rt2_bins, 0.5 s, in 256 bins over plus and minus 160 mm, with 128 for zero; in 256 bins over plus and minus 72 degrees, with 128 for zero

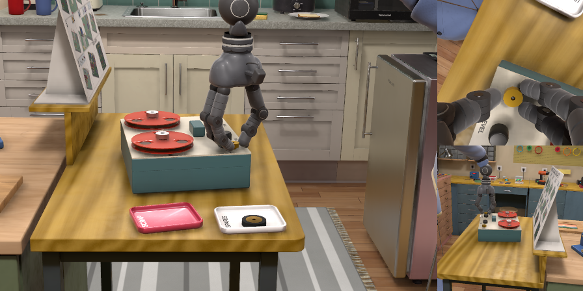R 581 56 103, 0 -1 -100, 76 65 0, 20, tips 0 -22 177, 15 21 178, -15 21 178. Base. Camera 355 1443 512, 18 -94 -29, -98 -19 2

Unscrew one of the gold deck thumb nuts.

0 129 127 128 128 128 176 255 128 130 127 128 126 128 128 125 128 128 128 128
